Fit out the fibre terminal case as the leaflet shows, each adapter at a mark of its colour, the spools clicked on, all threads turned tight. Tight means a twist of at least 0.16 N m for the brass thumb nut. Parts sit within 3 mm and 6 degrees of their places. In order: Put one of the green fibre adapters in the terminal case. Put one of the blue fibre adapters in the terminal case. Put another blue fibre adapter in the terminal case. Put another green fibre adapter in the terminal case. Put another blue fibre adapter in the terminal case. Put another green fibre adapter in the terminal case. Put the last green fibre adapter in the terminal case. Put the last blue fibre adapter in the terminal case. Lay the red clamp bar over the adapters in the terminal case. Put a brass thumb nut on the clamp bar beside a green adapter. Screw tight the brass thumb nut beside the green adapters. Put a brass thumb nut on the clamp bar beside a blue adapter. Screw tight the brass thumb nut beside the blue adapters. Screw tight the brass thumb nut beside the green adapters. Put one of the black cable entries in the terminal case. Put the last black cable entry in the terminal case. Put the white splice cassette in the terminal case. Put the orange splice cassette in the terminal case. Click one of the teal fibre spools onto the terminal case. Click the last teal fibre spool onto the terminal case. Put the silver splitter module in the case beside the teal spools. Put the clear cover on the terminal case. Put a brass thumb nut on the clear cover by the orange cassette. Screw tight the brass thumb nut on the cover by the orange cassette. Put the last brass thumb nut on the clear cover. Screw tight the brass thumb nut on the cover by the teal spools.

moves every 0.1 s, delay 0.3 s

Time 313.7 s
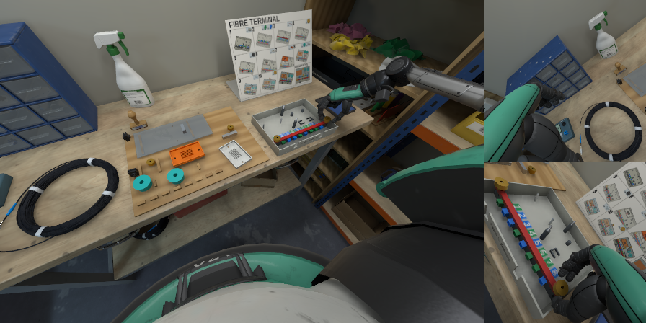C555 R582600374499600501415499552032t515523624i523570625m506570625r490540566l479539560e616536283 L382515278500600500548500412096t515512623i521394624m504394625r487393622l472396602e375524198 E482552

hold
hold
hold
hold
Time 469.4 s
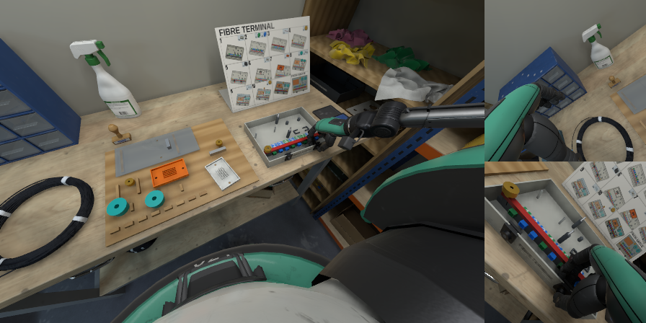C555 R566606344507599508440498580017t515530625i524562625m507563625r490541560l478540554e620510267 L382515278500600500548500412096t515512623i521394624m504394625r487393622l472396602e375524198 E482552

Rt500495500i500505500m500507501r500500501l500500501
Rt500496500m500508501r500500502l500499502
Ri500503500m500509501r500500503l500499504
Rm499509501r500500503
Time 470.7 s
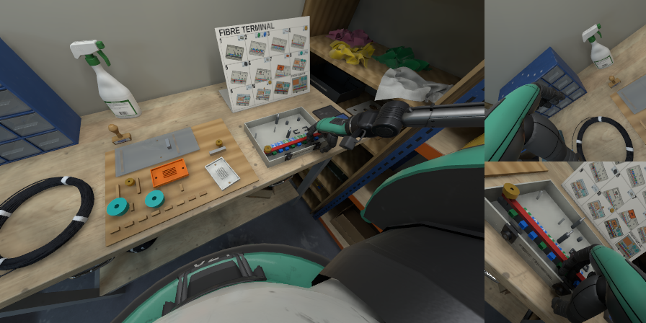C555 R566606344506599508440497580035t515522624i524571625m506574625r490541565l479539560e619509266 L382515278500600500548500412096t515512623i521394624m504394625r487393622l472396602e375524198 E482552

R491460500499496502500t500483500i500517500m500509499e494480488
R481461499497493505500t500486500i500514500
R468474498495488508500
R459490497493484509500
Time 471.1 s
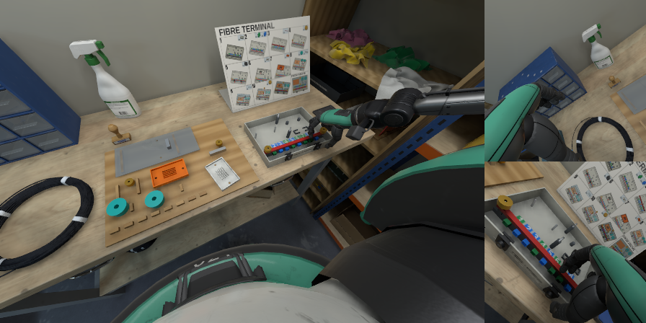C555 R565596344506599508440497580056t515514625i524580625m506589625r490540566l479539560e617501264 L382515278500600500548500412096t515512623i521394624m504394625r487393622l472396602e375524198 E482552

R454500496494482508500
R453501495496481506500
R453500493497481505500
R454499492498480504500
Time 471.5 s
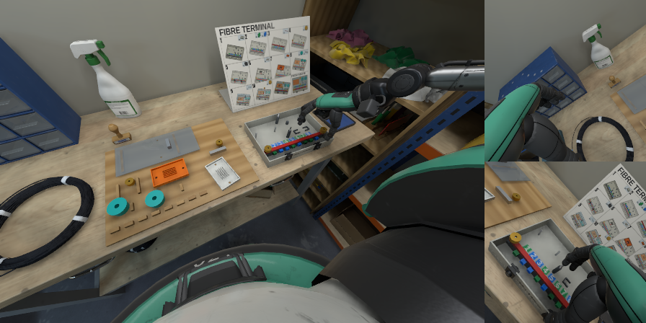C555 R553585343497600502428496569078t515500625i524594625m506594625r490540566l479539560e620506264 L382515278500600500548500412096t515512623i521394624m504394625r487393622l472396602e375524198 E482552

R457499491499480504500
R458500490499480503500
R460500489500480502500
R462499488501480502500
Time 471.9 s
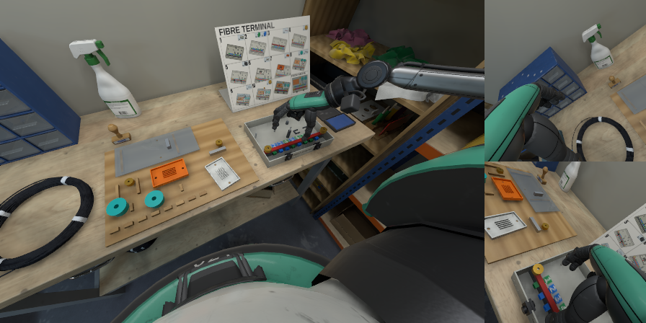C555 R534585339490599494412494547079t515500624i524594625m506594625r490540566l479539560e620524275 L382515278500600500548500412096t515512623i521394624m504394625r487393622l472396602e375524198 E482552

R464499487501480501500
R466500486501480501500
R468500486502481500500
R470500486503481500500
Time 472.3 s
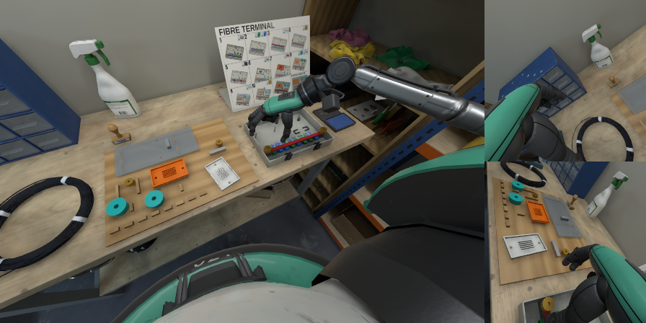C555 R519585335489599491403492523079t515500625i524594625m506594625r490540566l479539560e613545286 L382515278500600500548500412096t515512623i521394624m504394625r487393622l472396602e375524198 E482552

R472499486503481500500
R474499485503481499500
R475500484504480498500
R477500485504480498500
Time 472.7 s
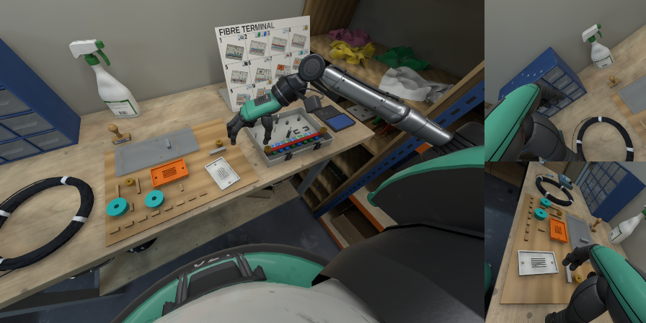C555 R504585328492599491401491491079t515500625i524594625m506594625r490540566l479539560e601557295 L382515278500600500548500412096t515512623i521394624m504394625r487393622l472396602e375524198 E482552

R479501485504481499500
R481504485504482498500
R483517486504483498500
R485531488504485499500e483509504
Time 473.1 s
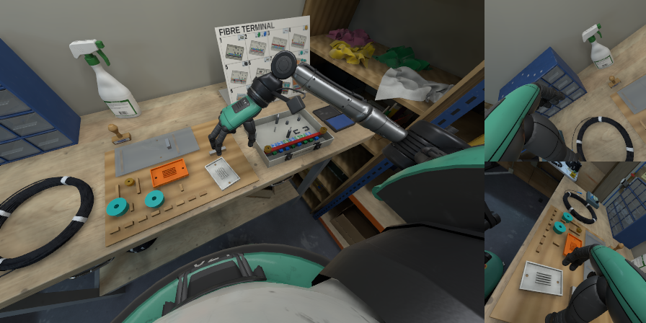C555 R493586322496600494407494463079t515500625i524594625m506594625r490540566l479539560e589562302 L382515278500600500548500412096t515512623i521394624m504394625r487393622l472396602e375524198 E482552

R491537492502490499500
R496533497501496500500
R500520499
R500507499
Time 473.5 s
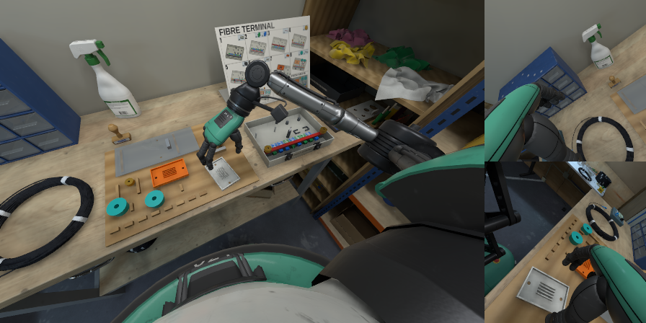C555 R486592316500600499419499441079t515500625i524594625m506594625r490540566l479539560e580565306 L382515278500600500548500412096t515512623i521394624m504394625r487393622l472396602e375524198 E482552

hold
R500500500
R500501500
R499506502
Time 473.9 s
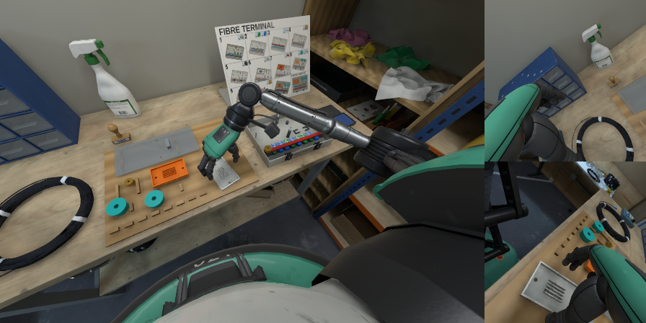C555 R485601315500600500421500438079t515500625i524594625m506594625r490540566l479539560e579568304 L382514278500600500548500412096t515512623i521394624m504394625r487393622l472396602e375524198 E482552

R497511502
R497513502
R499511501
R500510500
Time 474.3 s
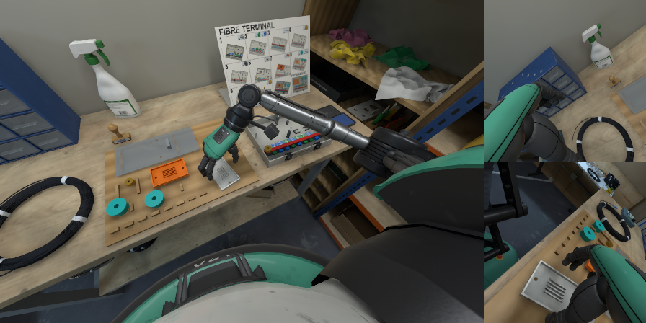C555 R485603316500600500421500438079t515500625i524594625m506594625r490540566l479539560e579568304 L382515278500600500548500412096t515512623i521394624m504394625r487393622l472396602e375524198 E482552

R500509500
R500506500
hold
hold
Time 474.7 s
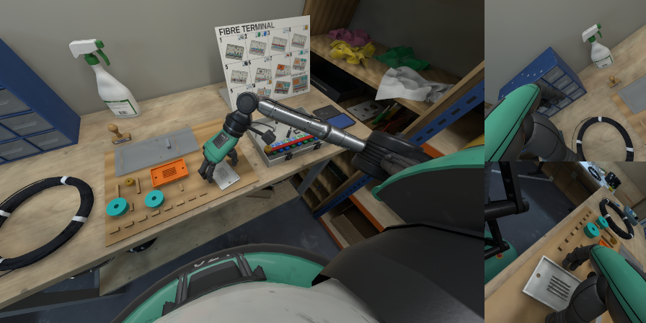C555 R484608316500600500421500438079t515500625i524594625m506594625r490540566l479539560e578570303 L382515278500600500548500412096t515512623i521394624m504394625r487393622l472396602e375524198 E482552

Rt500505500i500495500m500494500
Rt500511500i500489500m500489500
Rt501515501i499493501m500492500r500500499l500500499
Rt502532497i499486500m500486498r500500497l500500497
Rt503544491i498480498m500481496
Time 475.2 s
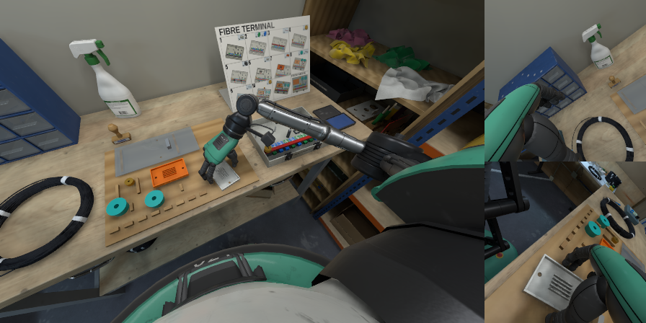C555 R484609316500600500421500438075t515501624i524591625m506591625r490540566l479539560e578570303 L382515278500600500548500412096t515512623i521394624m504394625r487393622l472396602e375524198 E482552

R500501499t503541491m500480496r500500497
R500498499t503540490i499478497m500479495r500500497l501501497
R500493499t502538492i499480498m499480496
R500488500t502534494i499482498m499482497r500500497
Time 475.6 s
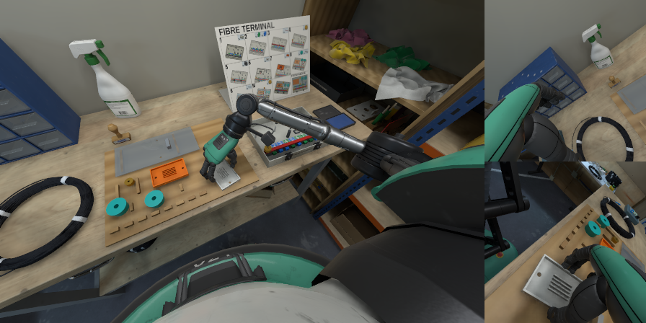C555 R484609316500600500421500439062t515509625i523586626m506586625r490540563l479539557e578570303 L382515278500600500548500412096t515512623i521394624m504394625r487393622l472396602e375524198 E482552

R500486500t501527496i499487499m499486498r500501497l500500498
R500489500t501521498i499490499m500490499l500500498
R500494500t501515499i500493500m500493499r500501497l500500498
Rt500512499i500494499m500494499l500501498
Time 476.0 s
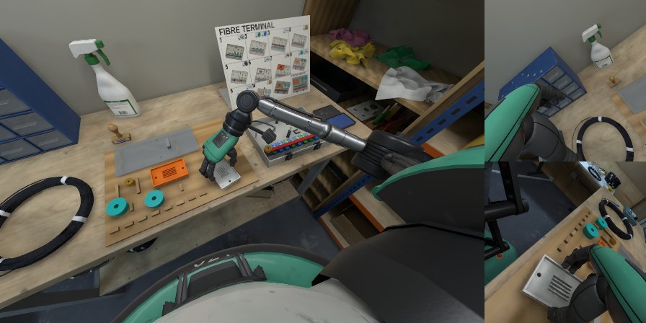C555 R484606316500600500421500439062t515508625i524585626m506585625r490540560l479540554e578569304 L382515278500600500548500412096t515512623i521394624m504394625r487393622l472396602e375524198 E482552

Rt500512499i500494500m500493499r499501498
Rt501519498i499490499m500490498
R502494502500502500500t501523498i499489500m500488498r499502500l500501499
R504483505500506500500t501524497i499487499m500487498r500502500
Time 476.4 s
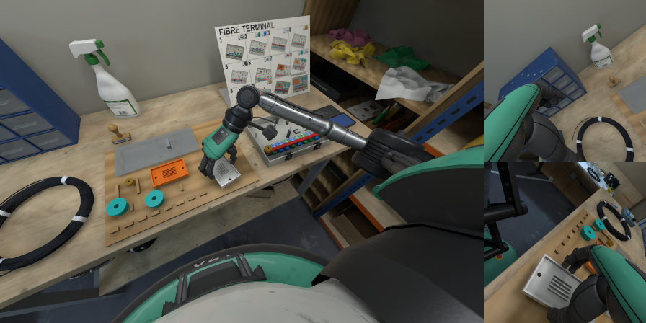C555 R484604316500600500421500439063t515508625i524586625m506586625r490541557l479541552e578569304 L382515278500600500548500412096t515512623i521394624m504394625r487393622l472396602e375524198 E482552

R508479510500511500500
R512483514500515500500t501523497i499488499
R514490516500518500500t501522498i499489500m499489499
R515495516500519500500t501521498i499490499
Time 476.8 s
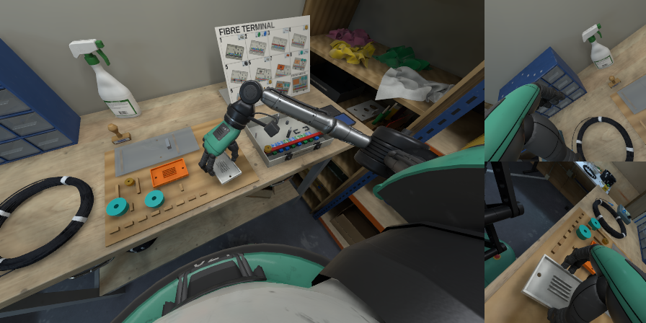C555 R485601317500600500419500441063t515508624i524585625m506585625r490543556l478542551e579568304 L382515278500600500548500412096t515512623i521394624m504394625r487393622l472396602e375524198 E482552

R514497516500519500500t501520499i499491500m499490499
R514498517500518500500t501519499
R514499517501518500500i500491500
R514500516501519500500
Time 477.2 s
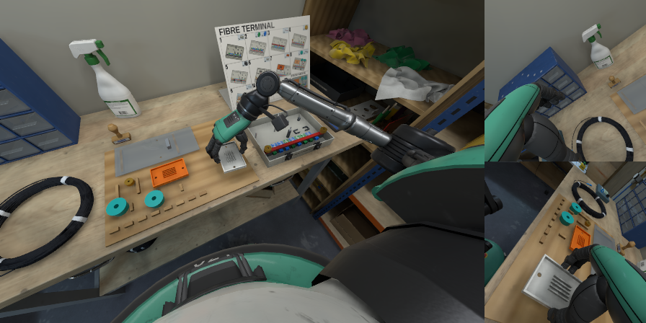C555 R490596323500600500407500463063t515507624i524585625m506585625r490543556l478542551e586564302 L382515278500600500548500412096t515512623i521394624m504394625r487393622l472396602e375524198 E482552

R514500516501519500500t501522498i500489499m500489498
R514500516500519500500t501523498
R514500517500519500500
R514500517501518500500
